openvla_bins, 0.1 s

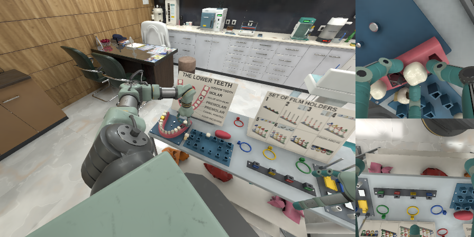R 405 228 322, 0 69 72, -58 -59 57, 142, tips 0 -82 147, 71 41 147, -71 41 147. L 52 25 806, 0 69 72, 64 -55 53, 38, tips 0 27 146, 24 -13 146, -24 -13 146. Base. Head 54 46. Camera 646, 0 -69 -72

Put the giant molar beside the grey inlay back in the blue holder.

128 128 128 128 128 128 255 128 128 128 128 128 128 128 128 128 128 128 128 128 128 128 66 128 126 128 126 129 128 129 128 128 128 128 128 128 128
